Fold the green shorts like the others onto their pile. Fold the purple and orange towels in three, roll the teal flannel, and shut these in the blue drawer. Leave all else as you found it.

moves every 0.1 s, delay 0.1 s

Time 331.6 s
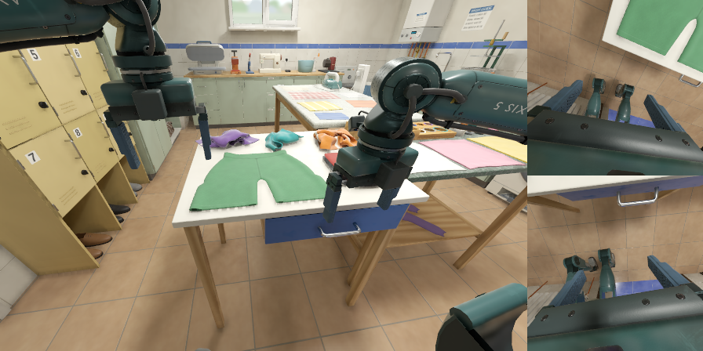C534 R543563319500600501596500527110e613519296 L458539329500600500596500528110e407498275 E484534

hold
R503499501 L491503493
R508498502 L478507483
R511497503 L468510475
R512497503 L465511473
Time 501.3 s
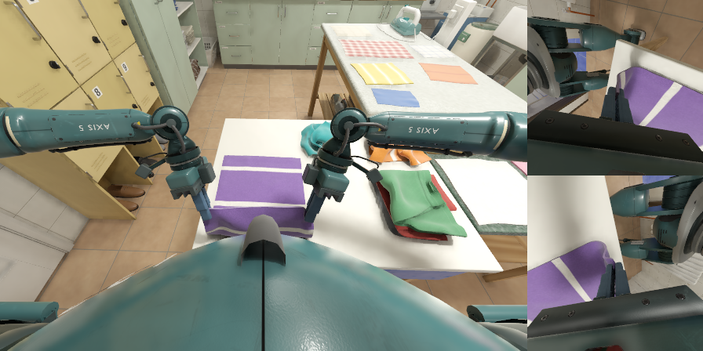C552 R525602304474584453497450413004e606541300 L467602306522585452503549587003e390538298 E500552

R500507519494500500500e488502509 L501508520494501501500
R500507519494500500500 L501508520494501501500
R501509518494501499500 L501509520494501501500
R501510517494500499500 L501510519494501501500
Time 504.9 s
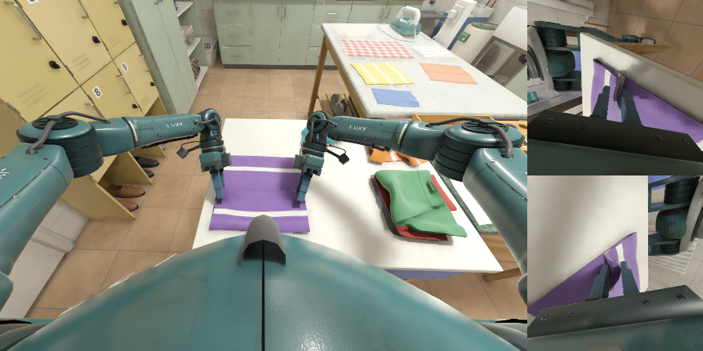C552 R526620327476571434495431427020e584553310 L468620330516571432505569573020e418552312 E500552

R500493517507500500500 L500493517507500500500
R501492521509500499500 L501492522509500500500
R501491525511500499500 L501492525511500500500
R501491527513499498500 L501491527513501500500
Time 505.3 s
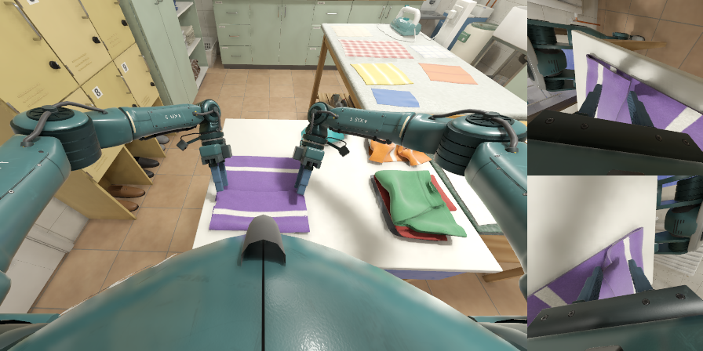C552 R526617334476578442495440420046e584551311 L468617338516579440505560580046e419549313 E500552

R500491527514499497500 L501491527514501500500
R500492525514499497500 L501491526514501501500
R500493524513499497500 L501492525514501501500
R500494525513499497500 L502493525514501501500
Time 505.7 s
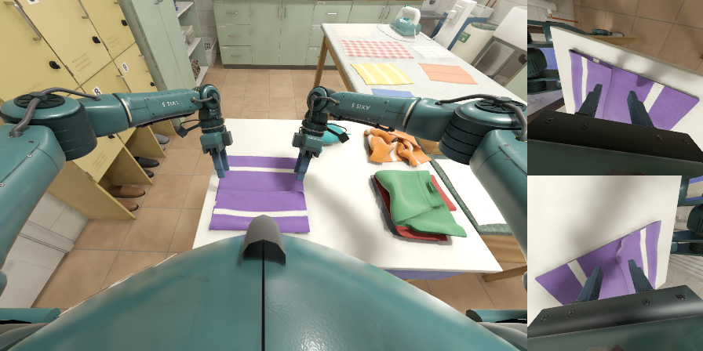C552 R527614345480589458495457410046e583545313 L468613349514589456506543590046e419544314 E500552

R500496526513500497500 L502497526513500501500
R501500527513500498500 L502500527513500501500
R501504529512499498500 L502505528512500501500
R501507529512499498500 L501508529512500501500
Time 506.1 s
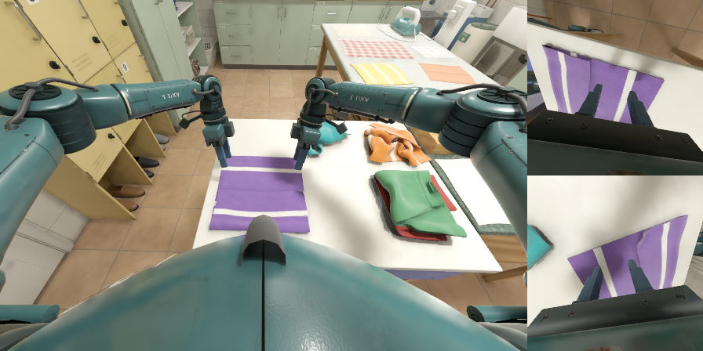C552 R527613356484596475494474404046e581542314 L469612360512596474506526596046e420541315 E500552

R500510528511500498500 L501511527511500501500
R501512526510500498500 L501511525510500501500
R500511521507500498500 L501510520508500501500
R500508515505500499500 L501508515505500500500
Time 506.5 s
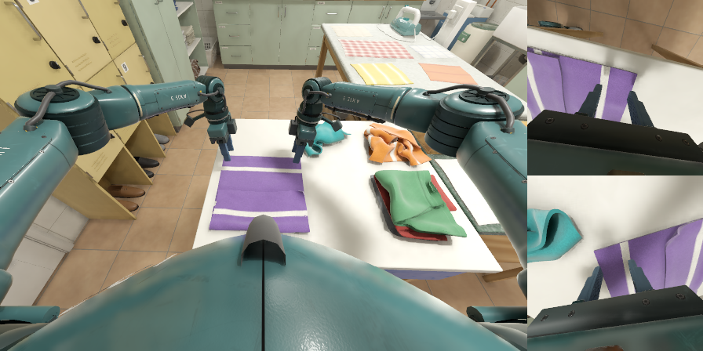C552 R527617368487599489495488401046e576543315 L469616371511599488506511599046e425542316 E500552

R500504508503500499500 L501505508503500500500
hold
R500500501501500500500 L500500500
R500500500
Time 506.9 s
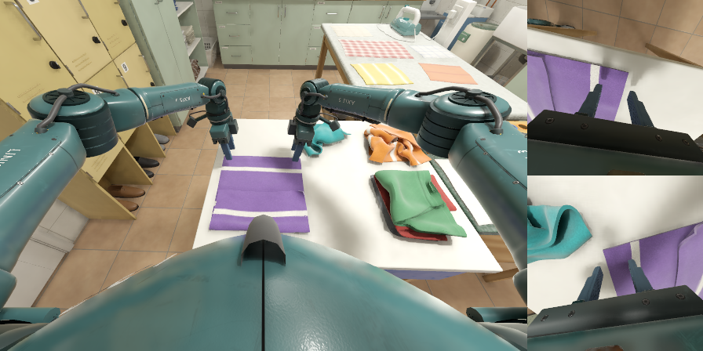C552 R527618371488599493494492400046e574544315 L470618374511599492506508600046e427544316 E500552

hold
R500501500 L500501500
R500504500 L500504500
R500509500 L500509500
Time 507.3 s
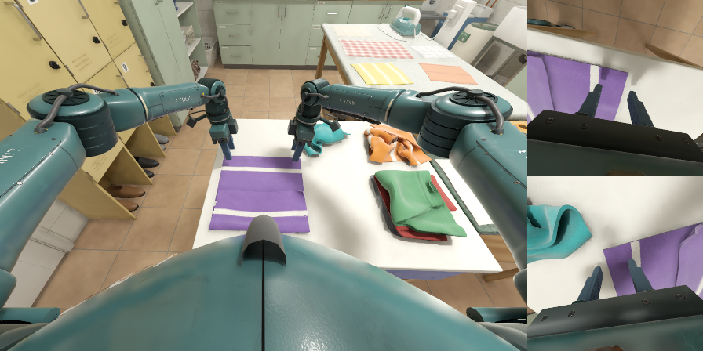C552 R527618371488599493494492400046e574544315 L469618374511599492506508600046e427544316 E500552

R500511499 L500511500500500499500
R500511499 L500511500
L500506500
hold
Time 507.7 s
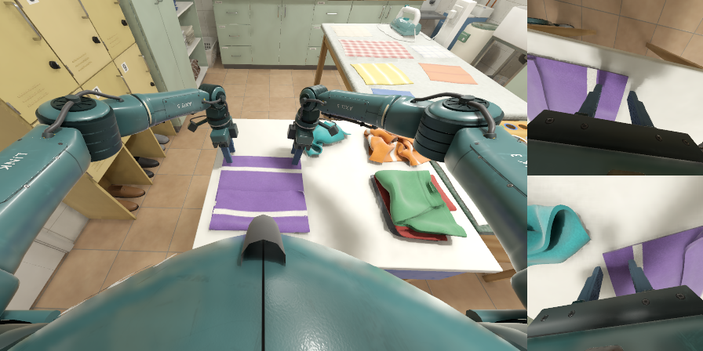C552 R527623370488599493494492400046e573546315 L469623374512599492506508600046e428546316 E500552

hold
R500500500 L500501500
R500502500 L500502500
R500504500 L500503500
R499504500 L500504500
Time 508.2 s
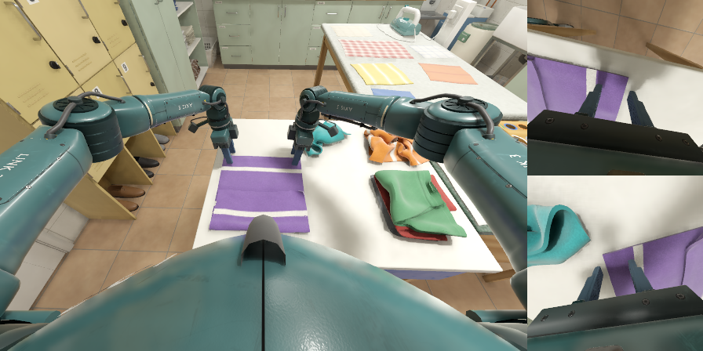C552 R527623370488599493494492400046e573547315 L469623374512599492506508600046e428547316 E500552

R499504501499501501500 L500505500
R500504501 L500504500
R500504500500500500500 L500504500
R500504500 L501504500
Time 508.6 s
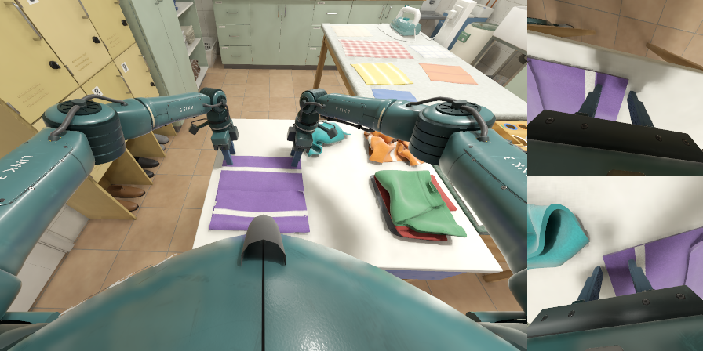C552 R527625371487599492494491401046e572548315 L469625374512599492506508600046e429548316 E500552

R500500500500500500500 L500500500
hold
hold
hold
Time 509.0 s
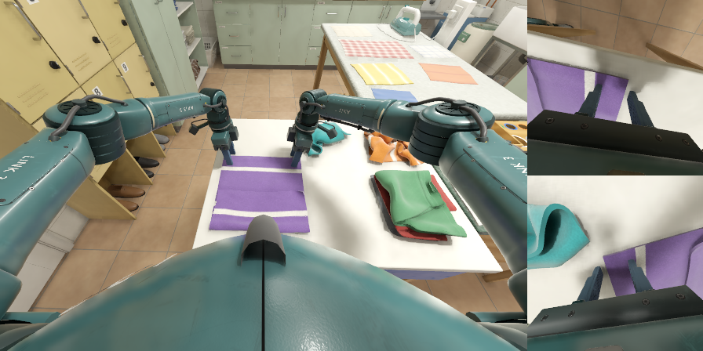C552 R527625371487599492494492401046e572548315 L469625374512599492506508600046e429548316 E500552

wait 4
R500502500 L501501500
R500503500 L501502500
R500503500
R500503500
R500503500 L500502500499500500500
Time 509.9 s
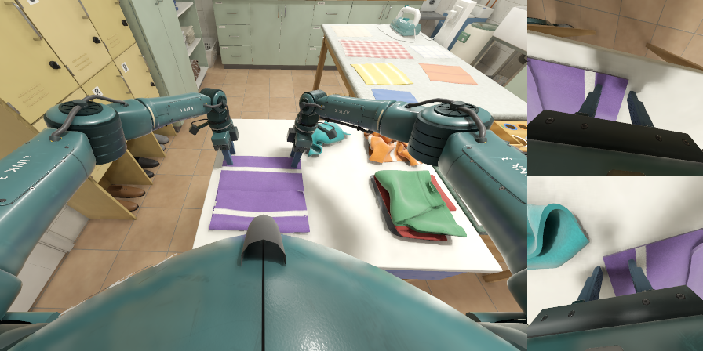C552 R527626371487599493494492401046e572548315 L469625374511599492506507600046e429548316 E500552

hold
hold
R500503500500500500490 L501503500500500500490
R500503498499500500500 L500502498499500500500
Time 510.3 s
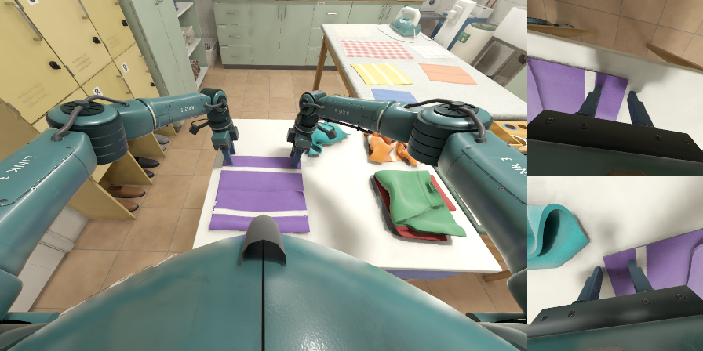C552 R527626371487599493494492401046e572549315 L469625374511599491506508600046e430548316 E500552

R500503496497499499500 L500502495498500500500
R499503494
R499503495 L500502496498500500500
hold
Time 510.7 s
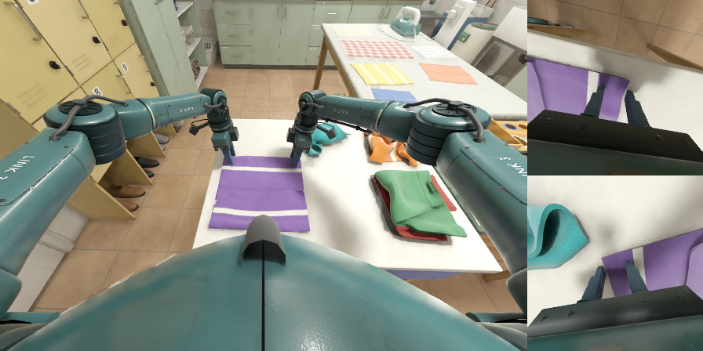C552 R527626370488599492494491401037e571548315 L470625373511599491506509599036e429548316 E500552

hold
hold
hold
R499503496498500501490 L500502497499500500490
R499503494496500501500 L500503495497500500500
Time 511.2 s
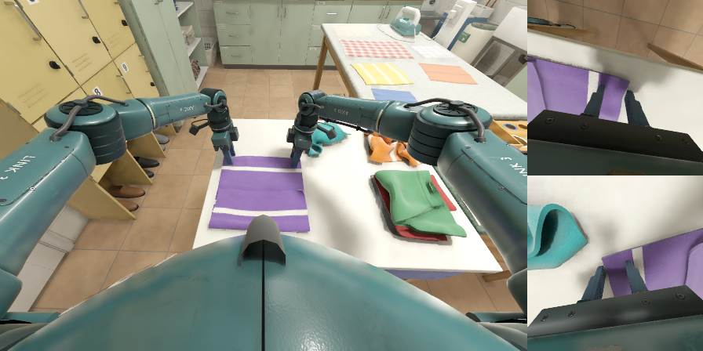C552 R527626370488599492494491401035e572548315 L470625373511599490505509599036e429548316 E500552

R499503494496500500494 L499503494496500500500
R500503495497500500500 L500502495497500500497
L500503497498500500500
hold
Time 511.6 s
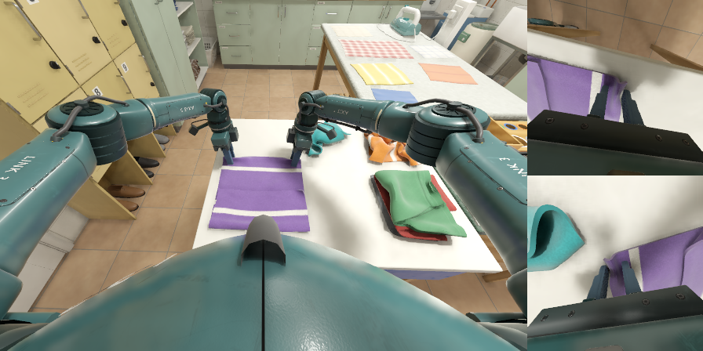C552 R527626369487599489494488401025e571549315 L469625372511599488505512599025e430548316 E500552

hold
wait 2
R500503497498500500490 L500503497498500500490
R499503495496500500500 L500502495496500500500
R499503493495500500500 L500502493495500500500
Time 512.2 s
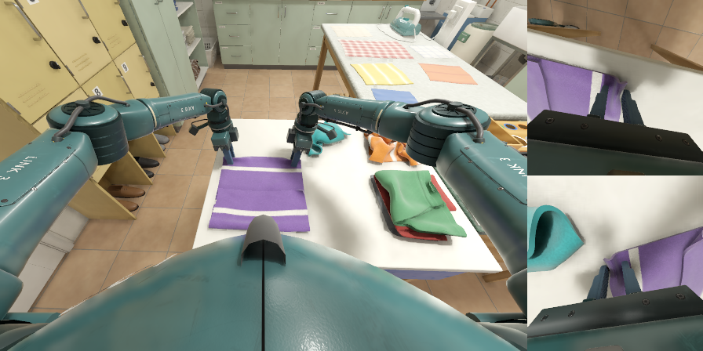C552 R527626369487598488494487401023e571549315 L469625372511599487505512599024e430548316 E500552

hold
hold
hold
hold
R499503496498500500492 L500502498498500500492
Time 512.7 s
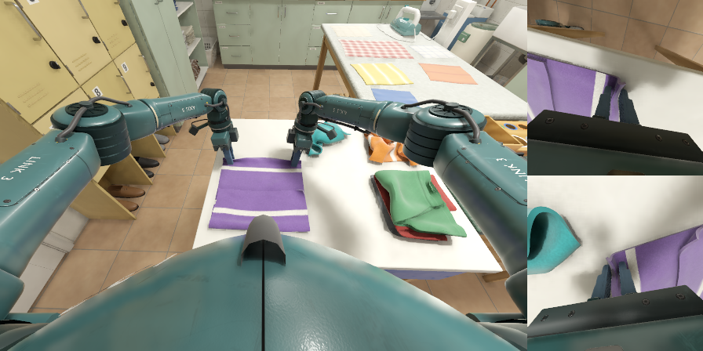C552 R527626368487598485494484401016e570549315 L469625371511598484505516599015e431549316 E500552

R499503495496499500492 L499502496497500500492
R499503494496499500495 L499502495496500500495
hold
L500503498
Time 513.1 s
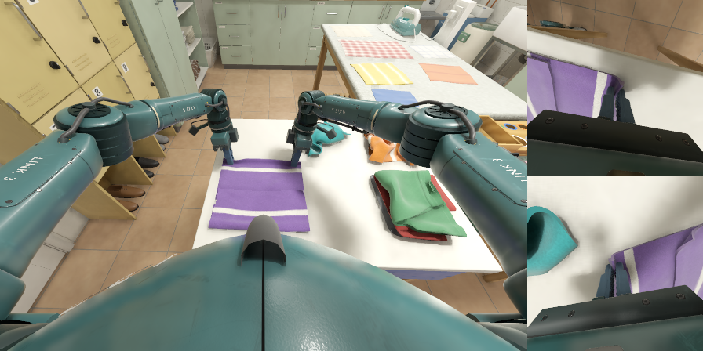C552 R527626367488598482495481402006e569550315 L469625370511597481505519598006e432549316 E500552

hold
L500502499
R500503499499500501490
hold
hold
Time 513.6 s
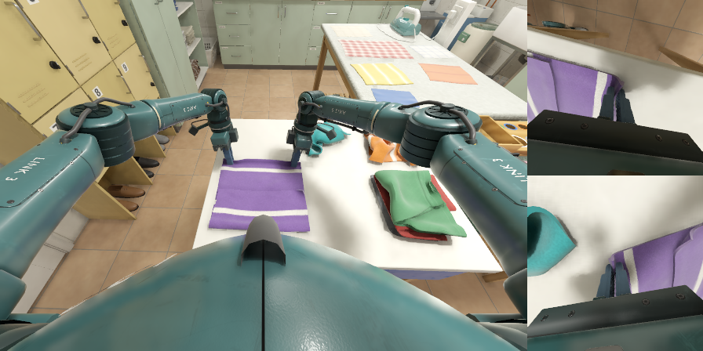C552 R527626366487597481495480402005e569550315 L469625369511597480505520598006e432549316 E500552

R500500498501500499500 L500500499502500500500
R500496498504500499500 L500496499504501500500
R501491498506501500500 L499491499506500500500
R501487497508501501500 L500487498508500499490
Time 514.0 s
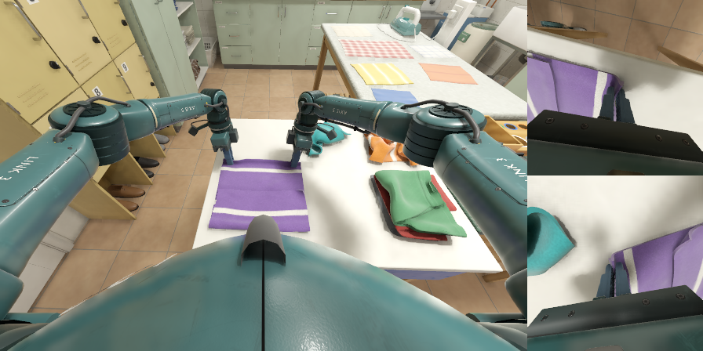C552 R526625366488598483495482402005e571549315 L469624369511598482506517598006e429548315 E500552

R501484495510500501500 L500485496509500498500
R501483494511500500500 L500484494510500498500
R501483493511500500500 L499484493511500498500
R500484493511500500500 L500485492512500498500
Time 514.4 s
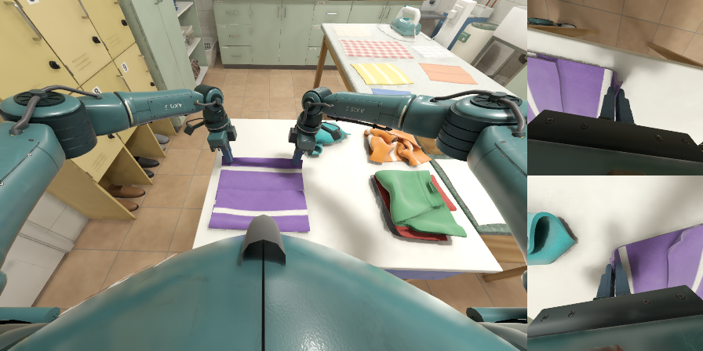C552 R527619364487599496494496400005e582543313 L469619367513599494506505600004e418542314 E500552

R500485491512500501500 L500486491512500498500
R501486490512500501500 L500485489511500497500
R501488489511499501500 L499486489511500497500
R500489490510499501500 L499489489510500498500
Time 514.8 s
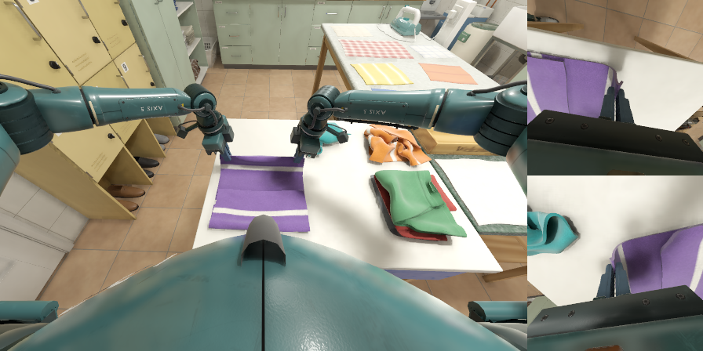C552 R527613360485598513494512401005e591538309 L469612363516598511506488599004e407537309 E500552

R500492492508500501500 L499492491508500499500
R500494495505500501500 L499494494505500499500
R500497497503500500500 L500497497
L500499499501500500500
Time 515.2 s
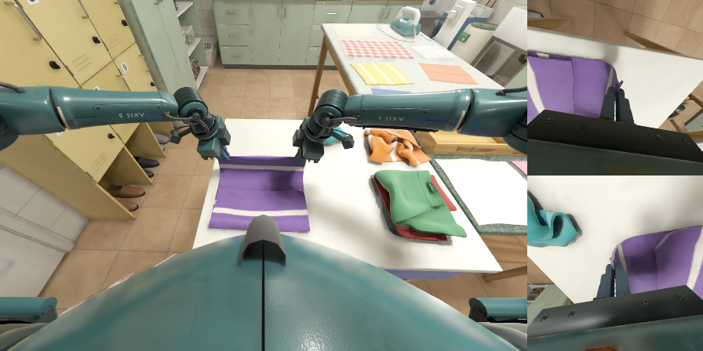C552 R526609356483596524495524403005e597535307 L469609360518596522506476597004e400534306 E500552

hold
L500500500
B499500500
B491500500
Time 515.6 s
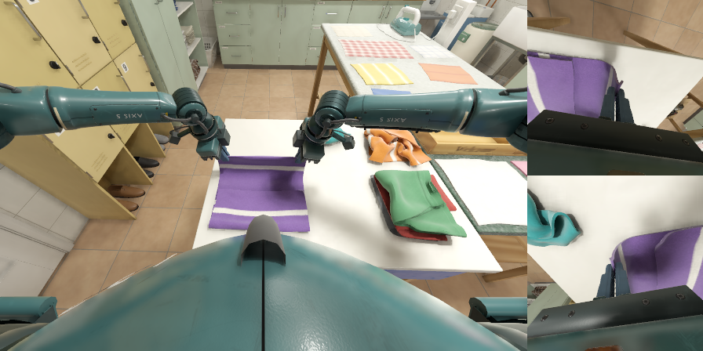C552 R526608356484595525495525403005e597535306 L469608359518596523506476597004e400534306 E500552

B476501500
B460502500
B449502500
B445502500
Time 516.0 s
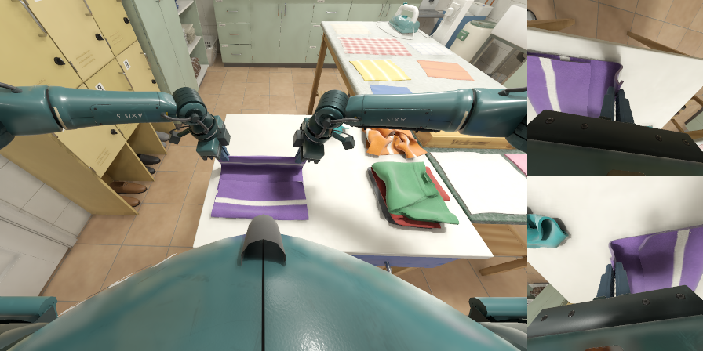C552 R526609356484595525495524403005e597535309 L469608359518596523506476597004e400534308 E500552

B449501500
B459501500
R500501501 B474501500
hold
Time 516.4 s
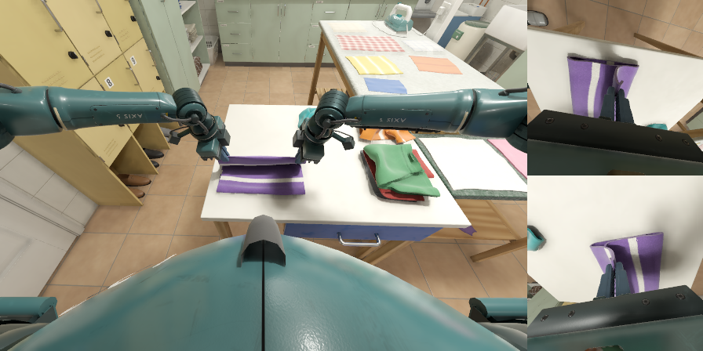C551 R526608356484595525495525403005e597535309 L469608359518595523506475597004e400534308 E500552

hold
hold
hold
hold
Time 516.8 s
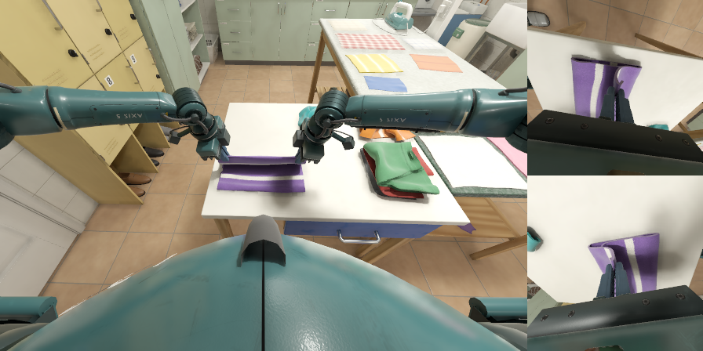C552 R526609356484595525495524403005e597535306 L469609359518596523506476597004e400534305 E500552

hold
hold
hold
R500500498502500500500 L500500498502500500500
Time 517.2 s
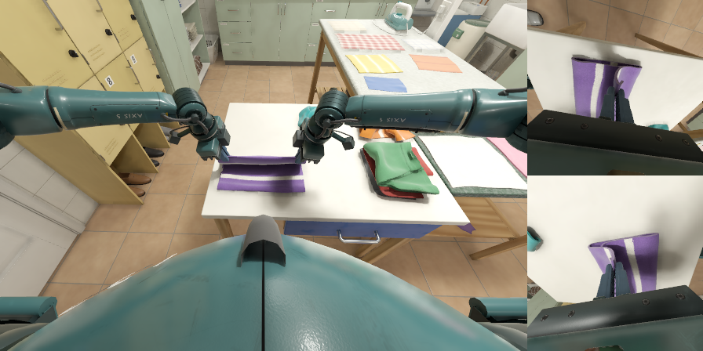C552 R526609356484595525495524403005e597535306 L469608359518596523506476597004e400534306 E500552

R500501497504500499500 L500501496505500500500
R501503495507500498500 L499502494508499501500
R501504493510500498500 L499504493510499501500
R501505491512501498500 L499505491511499501500
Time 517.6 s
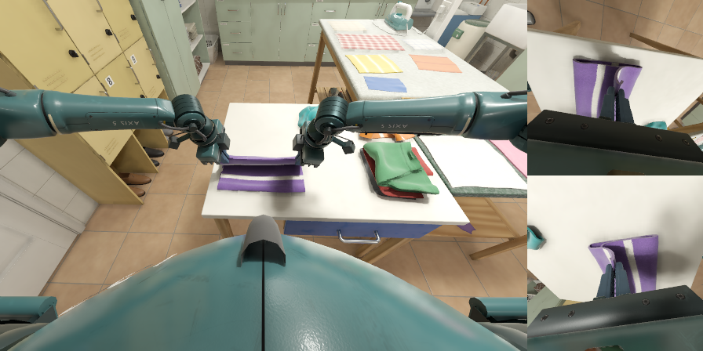C552 R526609354485594532495531405005e598535306 L469609357518594530505468595004e398534305 E500552

R501506491513501497500 L499506490512499500500
R501508491513500497500 L499507490513498500500
R500509491513500497500 L499508490514498501500
R501510491513501497500 L499510490513498502500
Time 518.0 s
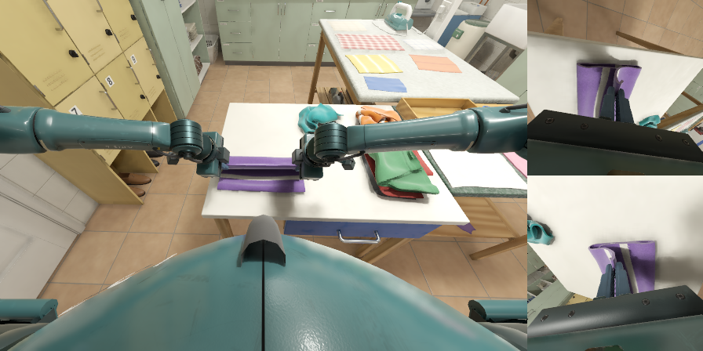C552 R526612350488587548496548412005e600537305 L469612353517587546504452588004e395536302 E500552

R501511491513501497500 L499511491513499501500
R500511492512501497500 L499511492512499501500
R500511493511501498500 L499510493511499501500
R500509495509501498500 L500508495509499501500
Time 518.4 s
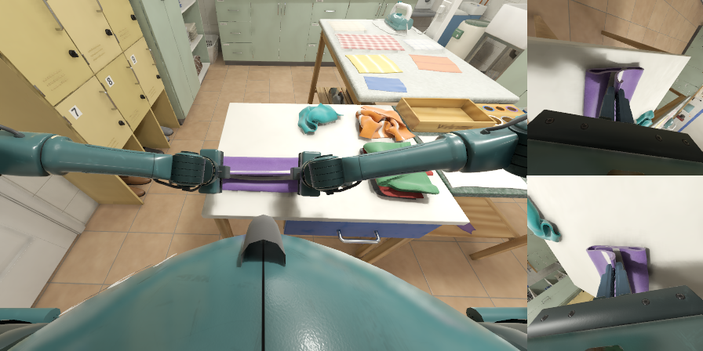C552 R526616347491578562497562422005e599544304 L469616349514578561504438578004e393543300 E500552

R501507496506501499500 L500506496507499501500
R500503498503501499500
L500502499
R500500500
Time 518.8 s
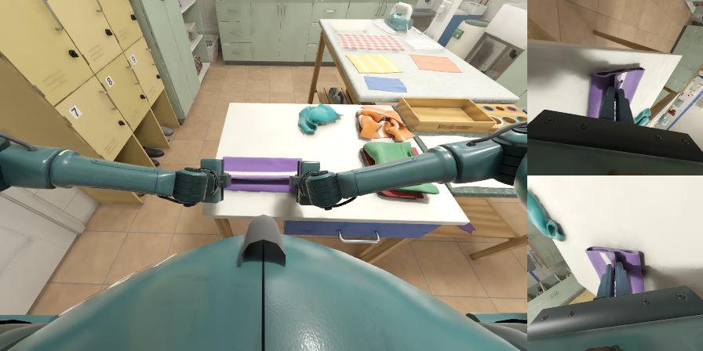C552 R526618345493573568497568427005e598548304 L469618348513573567504432573004e394548300 E500552

hold
R501500500500500500526 L499499500500500500526
R501499500 L499498500
R500497500 L499497500499500500500
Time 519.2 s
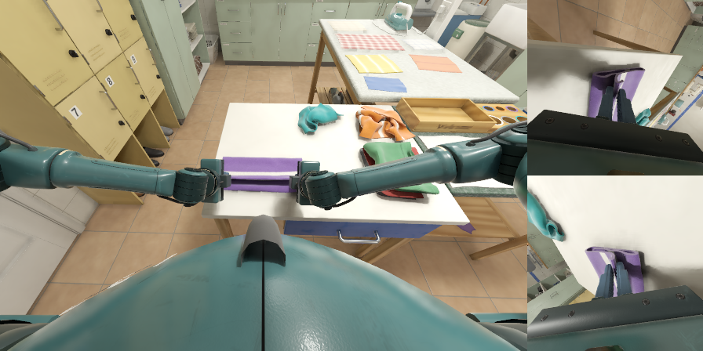C552 R526618345493573568497568427012e598548304 L469618348513573567503432573013e394548300 E500552

R500496500499500500500 L500496500
R500496500 L500496500499500500500
R500498500499500500500 L500498500
hold
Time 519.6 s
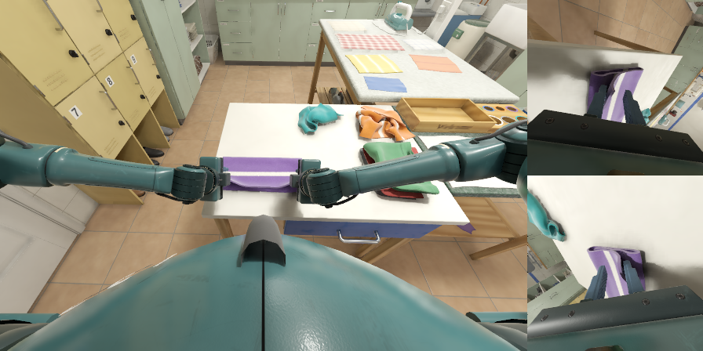C552 R526617345493574567497567426031e598547304 L469617348513574566503433574030e393547299 E500552

R500500501
hold
hold
hold
R500500498 L500500499
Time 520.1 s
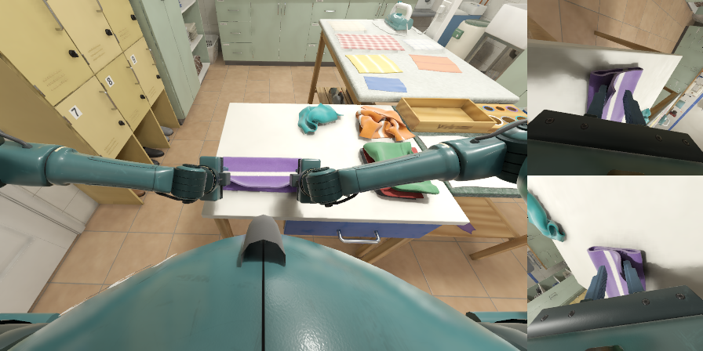C552 R526617345493574567497567426031e598547304 L469617348513574566503433574030e393547299 E500552

R500500492498500501500 L500500492498500500500e500495501
R499500484497500501500 L500500484496499500500
R499498477495500500500 L499498477495500500500
R499497473493499500500 L499497474493500500500
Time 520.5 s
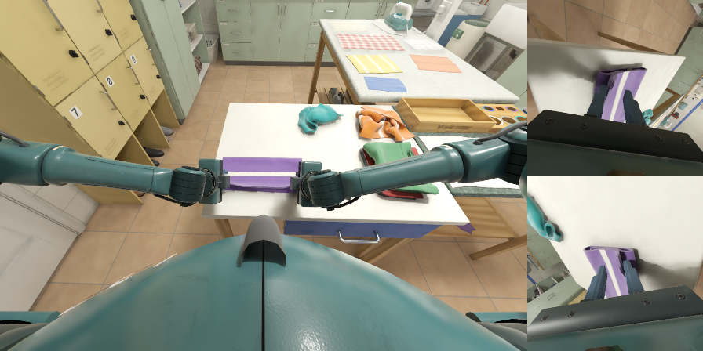C552 R526617341492576565496565424031e599547304 L469617344513576563503436577030e393546300 E500552

R500494478490499500500e504490499 L498494478491500501500
R502491486488500501500e505484499 L497491485488500501500
R506486493486500501500 L493487491486499501500
R511482495485500501500 L489483493485499501500
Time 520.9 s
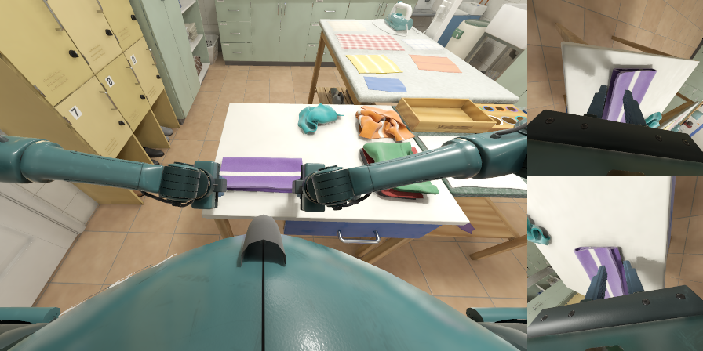C552 R526614333492584553496553415031e601544303 L467614335512585552503447585030e391542298 E500552

R514479495485499501500 L486480495485499501500
R515479496484499501500 L484479497485500501500
R517479499484500500500 L483479500484500501500
R517479503485500501500 L482480504484500500500
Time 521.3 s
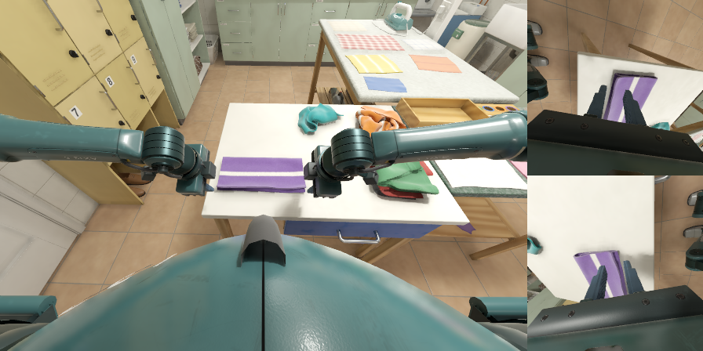C552 R532605331490594533497533406031e607535299 L461605334511594533503467594030e387534295 E500552

R518481507486500501500 L482481508486500500500
R517483509487500501500e505487494 L483483510488500500500
R514485508490500501500 L487487510490500500500e501491500
R510489506493500500500 L490490508493500500500
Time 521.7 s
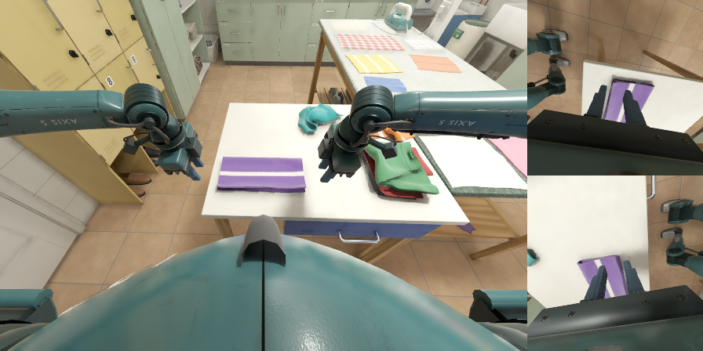C552 R540598334490598515497515401031e611529295 L454598337511598514503485599030e385528292 E500552

R506495504496500500500 L495494504496500501500
hold
hold
hold
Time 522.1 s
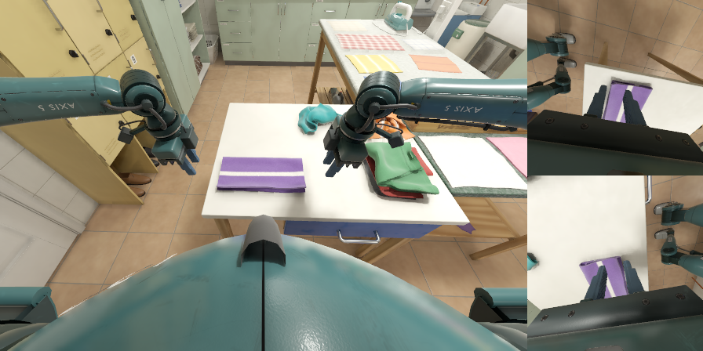C552 R542596336489599510497510401031e611528295 L452596339510599509503490599030e385527293 E500552

L503502501500503500540
L506503503500506500540
R500500500 L510505504500510501540
L513506505500512501540
L516507505500515501540
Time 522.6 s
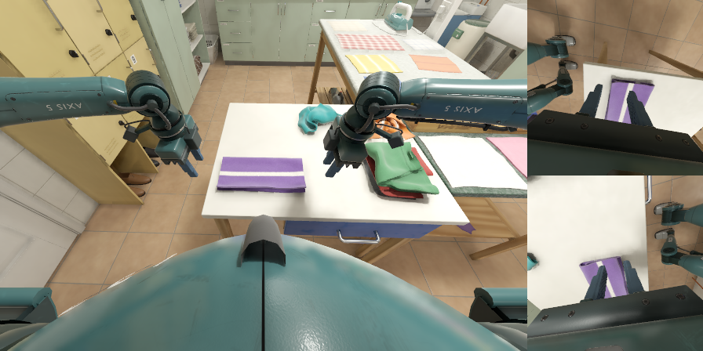C552 R542596336490599510497510401031e611528295 L454597340510599508511490599049e387527295 E500552

L517507506501517502540
L517507506501517502540
L517507506500517502534
L518507506500517501500
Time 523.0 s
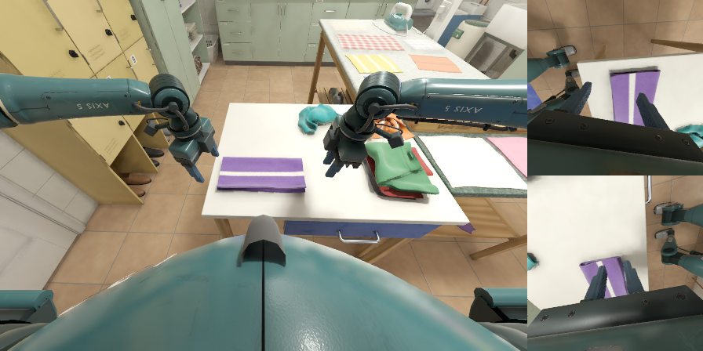C552 R542596336490599510497510401031e611528295 L461600342509599507534491594085e393528301 E500552

L518508506500518501500
L517508506500518501500
L517507506500517502500
L518507506501517502500e521500512
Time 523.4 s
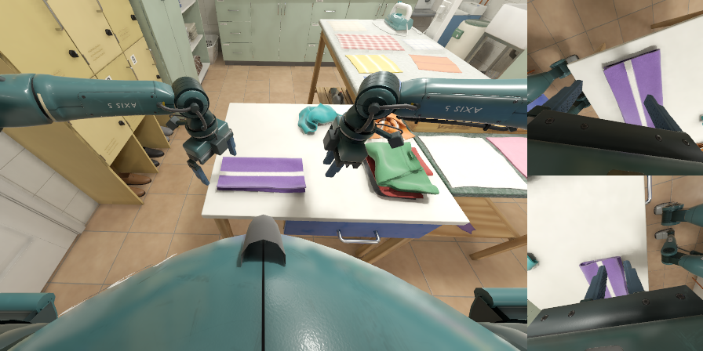C552 R542596336490599510497510401031e611528295 L469603345509600504557492582110e401530306 E500552

L518508506501517501500
L518508507500517501500
L517508506500517502500
L518507506500517502500
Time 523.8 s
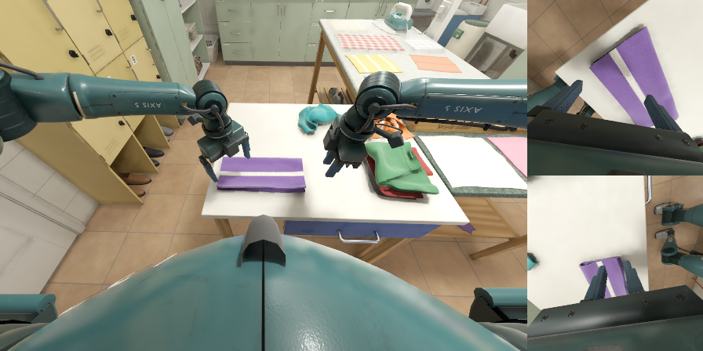C552 R542596336490599510497510401031e611528295 L476606347507600502575493566110e409532311 E500552

L518507506500517501500
L517507507500517501500
L517508507501518501500
L517507507501518502500
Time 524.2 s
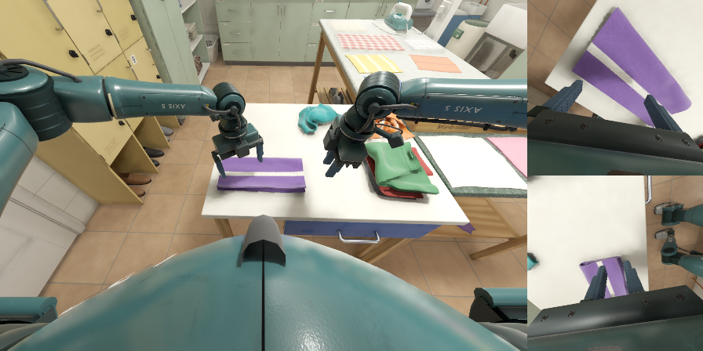C552 R542596336490599510497510401031e611528295 L483609350505600500589495545110e418534314 E500552

L518508506500517502500
L517507506500517502500
L517507506500517501500
L516507506501516501500
